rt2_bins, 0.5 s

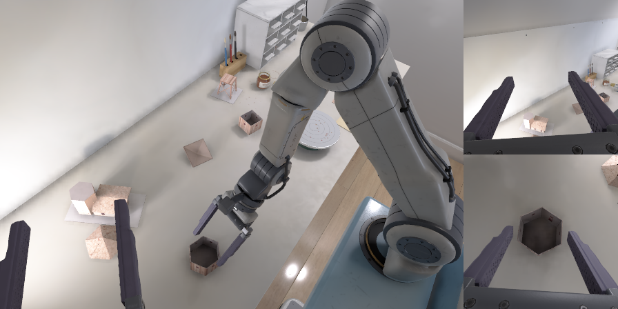R 589 -21 829, 14 57 -81, 97 -25 0, 80. L 615 185 1236, 80 -60 -7, -60 -80 4, 80. Camera 434 219 1530, 31 -54 -78, -80 -59 10

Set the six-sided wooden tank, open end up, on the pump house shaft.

0 131 140 100 128 128 128 0 128 128 128 128 128 128 0
